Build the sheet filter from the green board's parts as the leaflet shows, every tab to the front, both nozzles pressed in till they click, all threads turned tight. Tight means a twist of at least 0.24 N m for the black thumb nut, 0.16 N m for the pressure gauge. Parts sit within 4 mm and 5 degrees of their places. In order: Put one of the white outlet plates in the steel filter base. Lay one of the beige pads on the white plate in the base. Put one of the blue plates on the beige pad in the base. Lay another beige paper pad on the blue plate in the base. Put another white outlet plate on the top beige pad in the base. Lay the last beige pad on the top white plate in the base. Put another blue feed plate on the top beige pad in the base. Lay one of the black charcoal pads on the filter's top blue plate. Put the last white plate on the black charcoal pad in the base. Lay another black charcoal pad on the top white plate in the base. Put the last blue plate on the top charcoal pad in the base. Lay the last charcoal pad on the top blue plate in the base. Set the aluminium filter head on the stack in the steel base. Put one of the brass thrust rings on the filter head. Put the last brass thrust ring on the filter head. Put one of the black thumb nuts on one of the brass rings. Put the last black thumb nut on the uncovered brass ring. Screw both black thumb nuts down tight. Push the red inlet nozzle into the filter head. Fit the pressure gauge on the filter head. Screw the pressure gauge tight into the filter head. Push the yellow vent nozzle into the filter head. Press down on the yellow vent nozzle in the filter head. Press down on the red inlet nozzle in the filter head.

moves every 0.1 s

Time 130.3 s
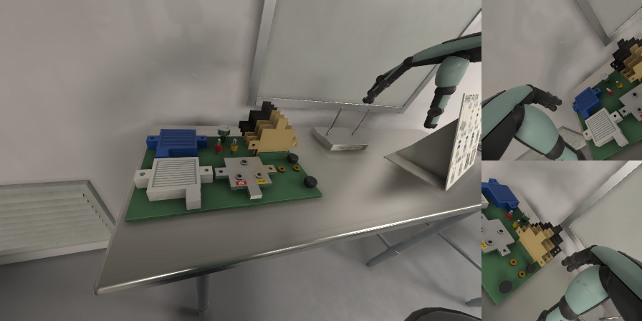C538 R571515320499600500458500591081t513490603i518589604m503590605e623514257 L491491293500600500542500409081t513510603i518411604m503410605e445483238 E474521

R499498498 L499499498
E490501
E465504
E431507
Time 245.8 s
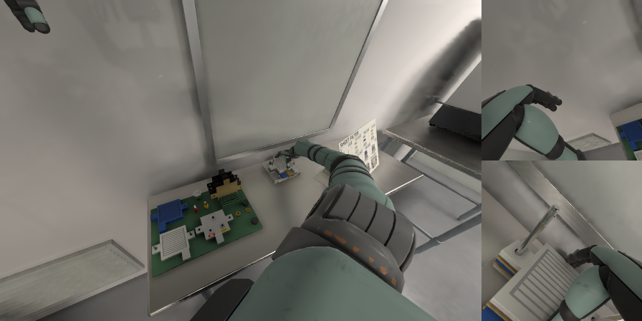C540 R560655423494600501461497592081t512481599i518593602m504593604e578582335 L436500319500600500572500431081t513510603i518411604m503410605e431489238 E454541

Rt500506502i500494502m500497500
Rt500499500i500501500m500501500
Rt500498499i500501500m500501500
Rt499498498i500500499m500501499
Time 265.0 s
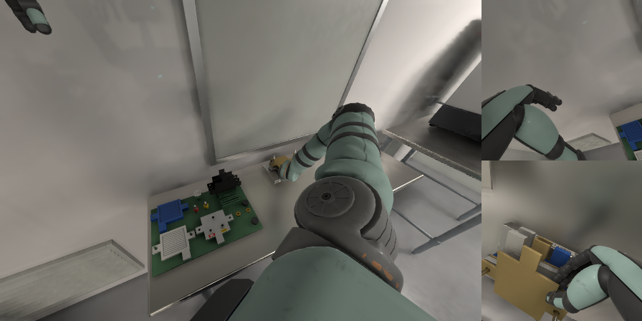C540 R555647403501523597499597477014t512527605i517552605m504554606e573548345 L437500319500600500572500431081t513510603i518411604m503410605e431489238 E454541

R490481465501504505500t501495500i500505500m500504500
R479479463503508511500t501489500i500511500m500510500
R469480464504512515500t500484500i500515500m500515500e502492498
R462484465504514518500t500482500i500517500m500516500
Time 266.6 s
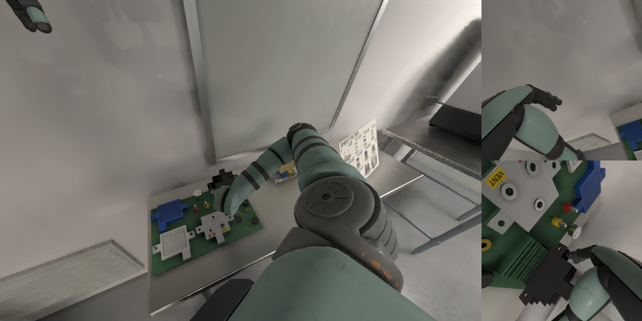C540 R487636356543559568410532529081t513473594i518605596m504605595e545567353 L437500319500600500572500431081t513510603i518411604m503410605e432489238 E454541

R451501488493518524500e471519498
R451501490492518523500
R451502492491518522500i500499499
R451504494490518522500
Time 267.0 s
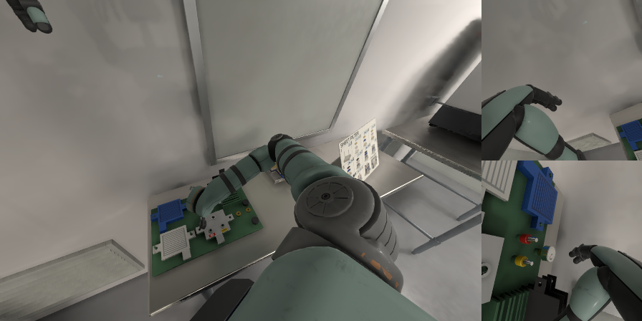C540 R465638352536581547415507553081t513473594i518606593m504605595e531576351 L437500319500600500572500431081t513510603i518411604m503410605e432489239 E454541

R451506495490518522500
R451507497489518521500
R451508499489518519500e470514487
R452509501489518518500e469511486
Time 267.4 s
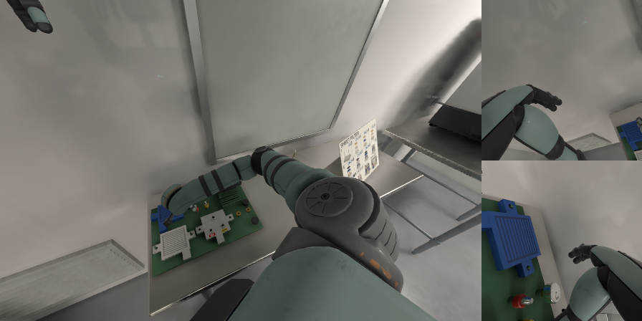C540 R442643350520595523434495575081t513473593i518605594m504605595e518584345 L437500319500600500572500431081t513510603i518411604m503410605e432489239 E454541

R453513503489518517500e469512483
R455518504489517516500e468512480
R464519504491513512500
R480516503495507508500
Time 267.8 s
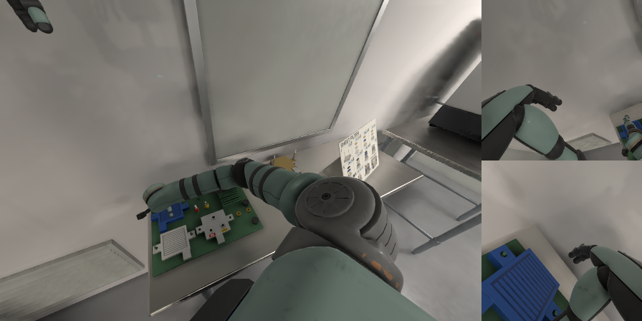C540 R423651351503600503457498590081t513473593i518605594m504605595e504589337 L437500319500600500572500431081t513510603i518411604m503410605e433489239 E454541

R492510502499503504500
hold
R501499500
hold
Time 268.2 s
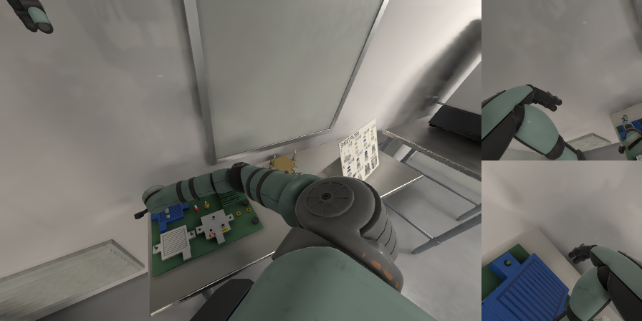C540 R421653351499600502459498591081t513473593i518605594m504605595e503590335 L437500319500600500572500431081t513510603i518411604m503410605e433489239 E454541

hold
hold
hold
R500499500
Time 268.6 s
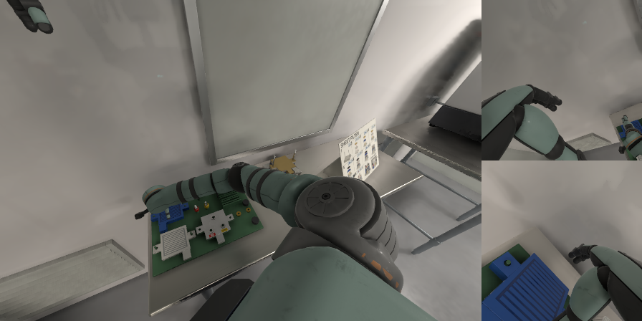C540 R421654352499600502459498591081t513473593i518605594m504605595e503590335 L437500319500600500572500431081t513510603i518411604m503410605e433489239 E454541

hold
hold
hold
R500503498
R500508498
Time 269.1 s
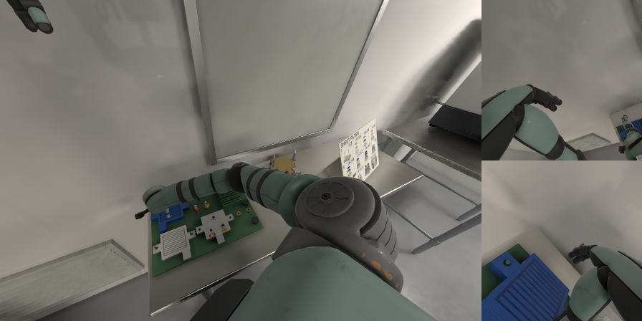C540 R420655352499600502459498591081t513473593i518605594m504605595e502590335 L437500319500600500572500431081t513510603i518411604m503410605e432489239 E454541

R500513499
R500517499
R500518499
R500517499
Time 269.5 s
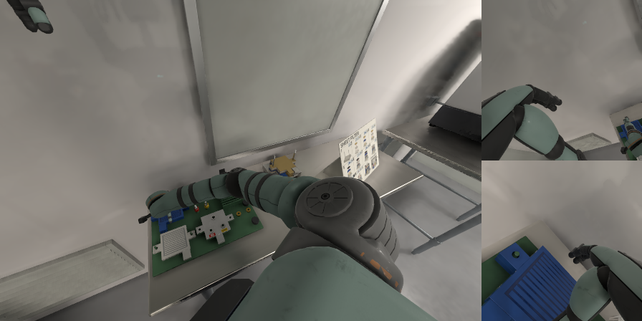C540 R420662352499600502459498591081t513473593i518605594m504605595e501593332 L437500319500600500572500431081t513510603i518411604m503410605e433489239 E454541

R500512500501500501500
R500507499
hold
hold
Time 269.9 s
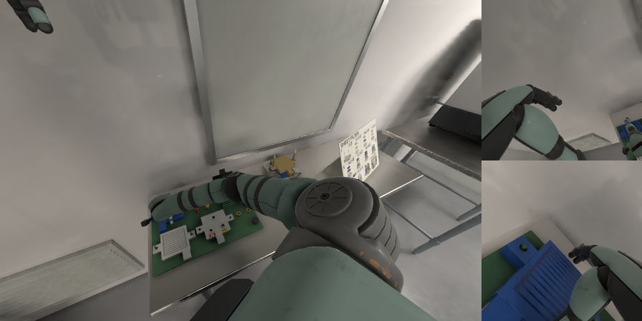C540 R420667352499600503459497591081t513473593i518605594m504605595e500595330 L437500319500600500572500431081t513510603i518411604m503410605e433489239 E454541

hold
Rt500505504i500497503m500496504
hold
Ri500496503m500495504
Ri500495503m500494503
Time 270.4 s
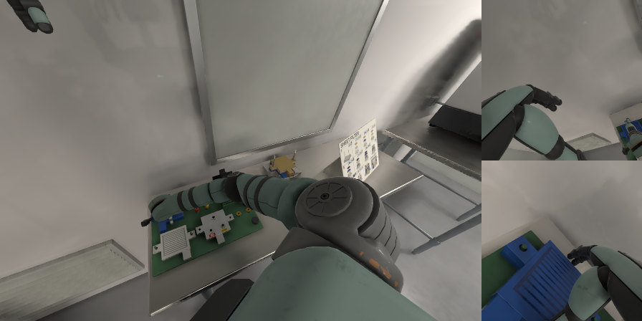C540 R420666352498600503459497591081t512477597i518602596m504602599e500595330 L437500319500600500572500431081t513510603i518411604m503410605e433489239 E454541

Rt500502501i500495504m500494504
Rt500496497i500496503m500494503
Ri500495503m500495503
Ri500494503m500499500
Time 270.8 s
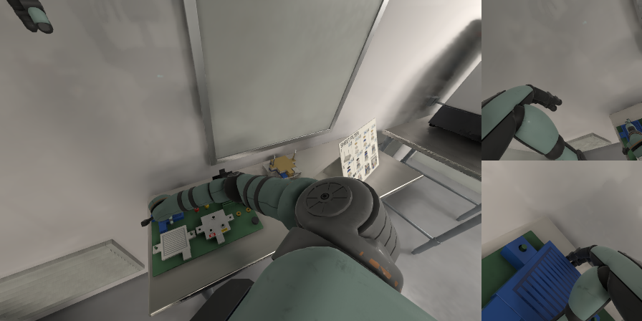C540 R420666352498600503459497591081t513475595i518597600m504595602e500595330 L437500319500600500572500431081t513510603i518411604m503410605e433489239 E454541

Rt500511505i500492503m500496501
Rt501523509i500485504m500492501
Rt502532510i499478505m500488502
Rm500488501
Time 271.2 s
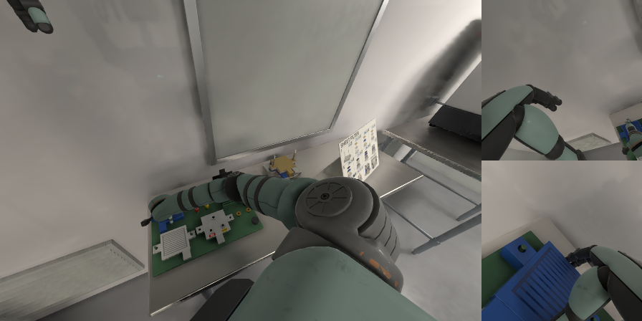C540 R420666352498600503459497591081t513481598i518594601m504594603e500595330 L437500319500600500572500431081t513510603i518411604m503410605e432489239 E454541

Rt501529507i499477505m500486502
Ri499476505
hold
hold
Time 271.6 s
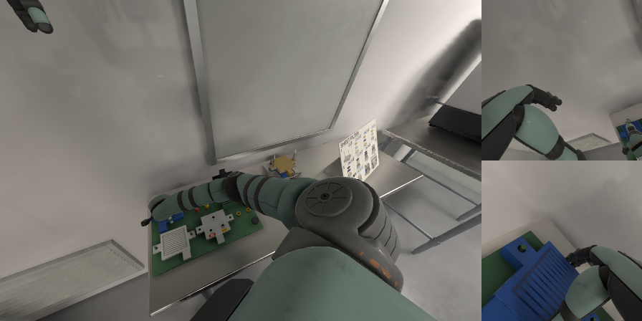C540 R420666352498600503459497591081t513481599i518593601m504593603e500595330 L437500319500600500572500431081t513510603i518411604m503410605e432489239 E454541

R501494498
R501487499
R501472499t500527506e504489512
R503459500499500499500
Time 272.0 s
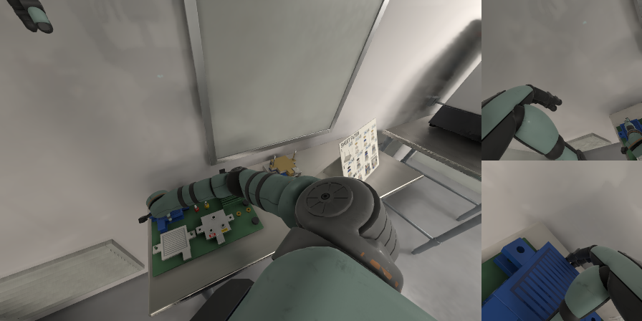C540 R421658352498600503459497591081t513482599i518594601m503593603e502592332 L437500319500600500572500431081t513510603i518411604m503410605e433489238 E454541

R510453504497499497500
R518452508495498494500
R525455513493498493500t499526506i500476505
R530460516491497492500e522475522
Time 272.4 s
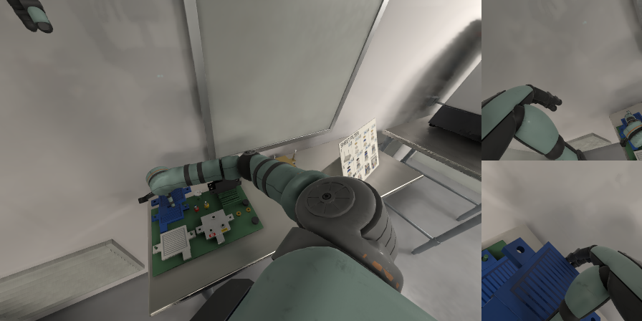C540 R429639356506600494456508590081t513481599i518593601m503593603e510584342 L437500319500600500572500431081t513510603i518411604m503410605e433489239 E454541

R535466518490496492500e525474521
R538470519489496492500
R540473520488497493500t498525506i499476505
R541477521488497495500
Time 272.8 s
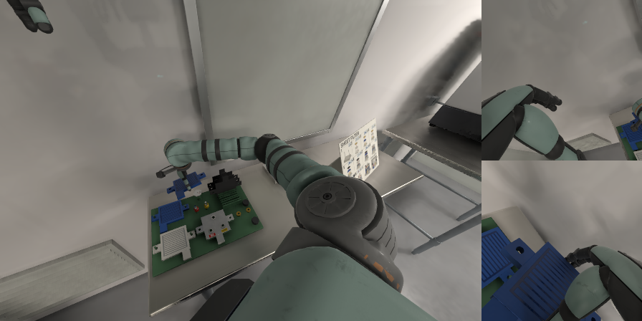C540 R446628365517596479453527584081t513481599i518593602m504593603e523574350 L437500319500600500572500431081t513510603i518411604m503410605e432489238 E454541

R543480522489497496500
R544482522490497497500
R545485522490498499500
R546486522491498501500
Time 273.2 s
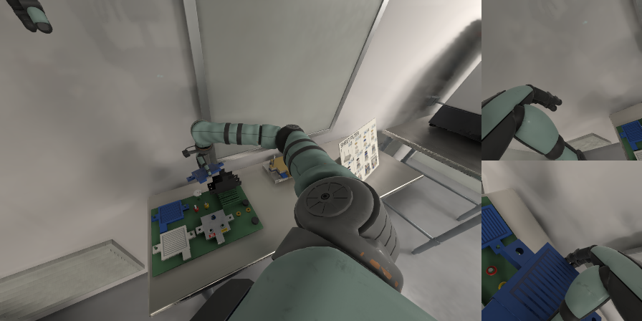C540 R466621374520592466450540577081t512481599i518593602m504593603e539568353 L437500319500600500572500431081t513510603i518411604m503410605e432489238 E454541

R546488522492498502500
R547490522494499503500
R547491522495500504500t499524506i499476505
R546492522497501504500
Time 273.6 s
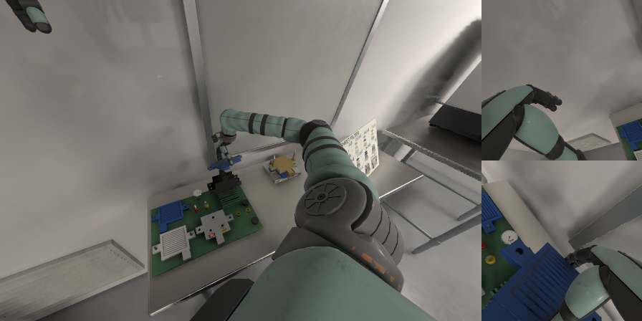C540 R486617385515589458447543573081t512481599i518593602m503593603e555563351 L437500319500600500572500431081t513510603i518411604m503410605e432489238 E454541

R546493521498501505500
R547494520500501505500
R547495521502502505500
R547497520503503505500
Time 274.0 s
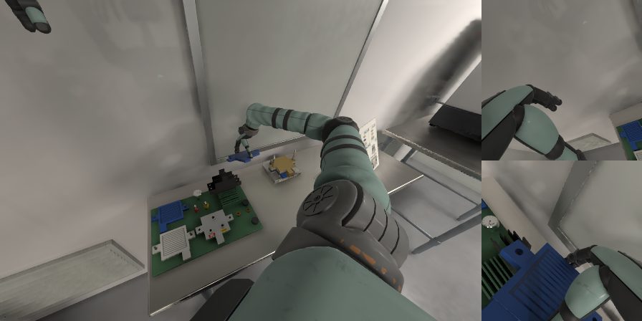C540 R506616395507591459445538575081t512481599i518593602m503593603e569559347 L437500319500600500572500431081t513510603i518411604m503410605e432489238 E454541

R547498520505503505500
R546499520507503505500t499523505i499475504m501486502
R547501519508504504500
R547502519510505503500
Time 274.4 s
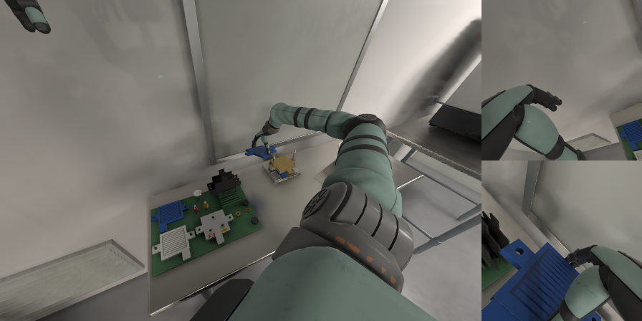C540 R527617405498595469447526581081t512481599i518593602m504593603e579554341 L437500319500600500572500431081t513510603i518411604m503410605e431489238 E454541

R546503519511505502500
R546505519512505501500
R545508518513505499500
R544511517513506498500t499521505i499474504m500485502
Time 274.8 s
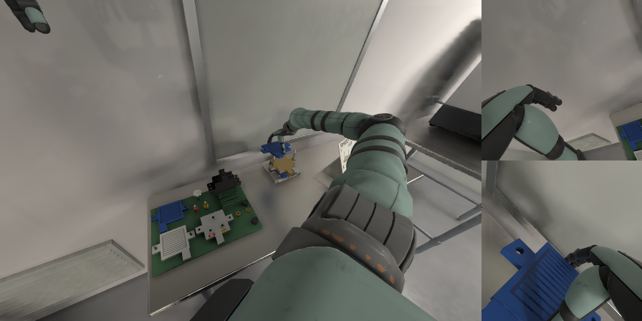C540 R547620415496599487453509588081t512481599i518593602m504593603e586552336 L436500319500600500572500431081t513510603i518411604m503410605e431489238 E454541

R541516516513506498500
R537521515512506497500
R524520509508504497500
R510516503504502498500
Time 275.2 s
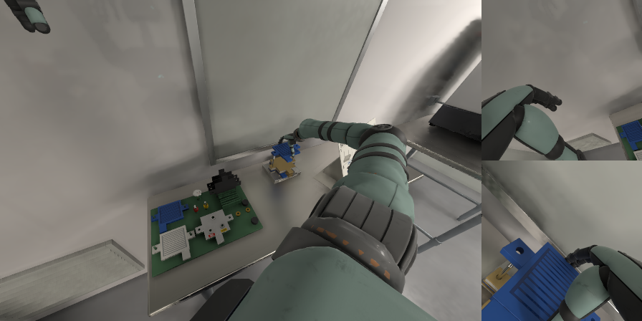C540 R560629421499600502460498591081t512481599i518592602m504592604e588557334 L436500319500600500572500431081t513510603i518411604m503410605e431489238 E454541

R502508500
hold
Rt499521505
hold
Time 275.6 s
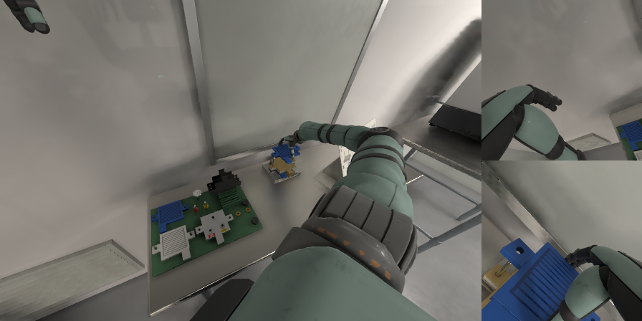C540 R561631422499600502460497592081t513481599i518592602m504592604e588559334 L436500319500600500572500431081t513510603i518411604m503410605e431489238 E454541

hold
hold
R500498497
R500497497t499520505
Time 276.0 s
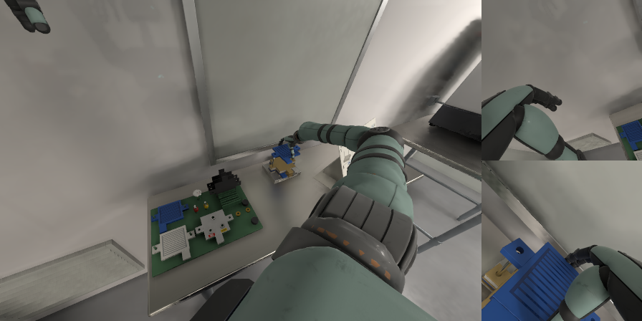C540 R561631421499600502460497592081t513481599i518592602m504592604e588559334 L436500319500600500572500431081t513510603i518411604m503410605e431489238 E454541

hold
hold
hold
R499498500500500502500
R499499502500499503500
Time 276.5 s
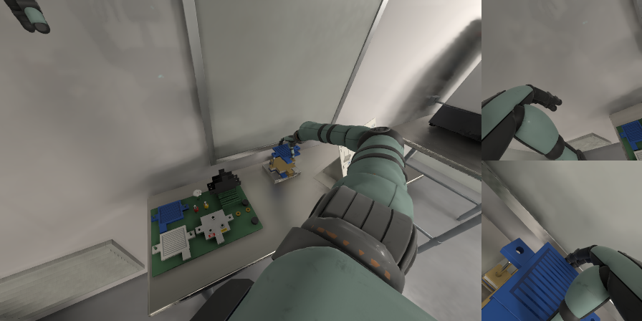C540 R560631422498600502460497592081t513481599i518592602m504592604e588560334 L436500319500600500572500431081t513510603i518411604m503410605e431489238 E454541

R499500503500499503500
R500500502
R500498500500500501500
Ri499474504
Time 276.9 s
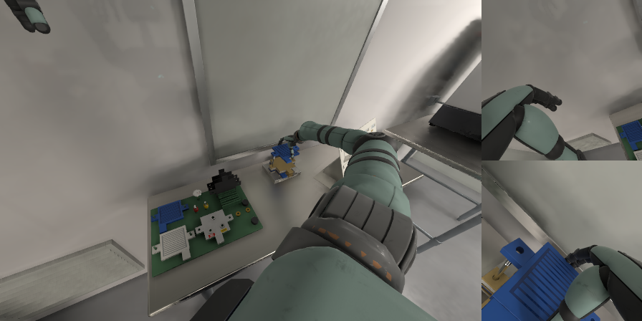C540 R560632423495600502459496591081t513481599i518592602m504592604e587563334 L436500319500600500572500431081t513510603i518411604m503410605e431489238 E454541

hold
hold
hold
R499499498
R499501499
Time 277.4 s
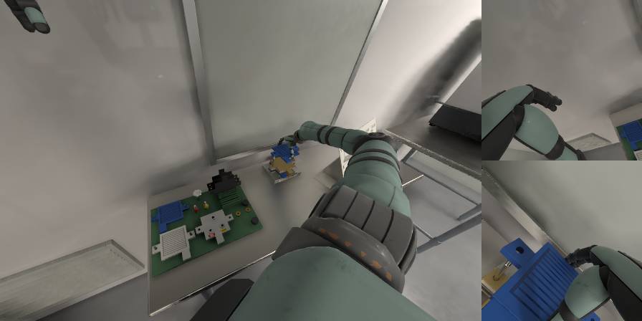C540 R560632423495600502459496591081t513481599i518592602m504592604e587564335 L436500319500600500572500431081t513510603i518411604m503410605e431489238 E454541

R500502499
R500502498
R500502498
R500503498
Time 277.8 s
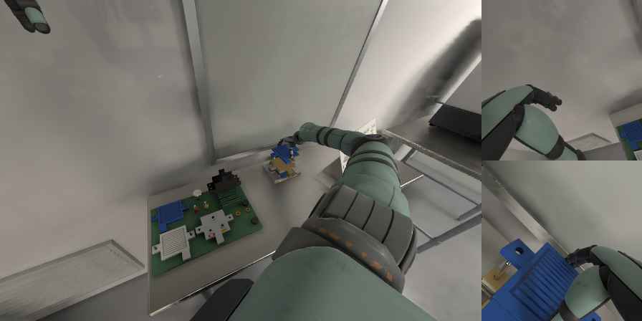C540 R560633423495600502459496591081t513480599i518592602m504592604e587565335 L436500319500600500572500431081t513510603i518411604m503410605e431489238 E454541

R500503499
R500501499
hold
hold
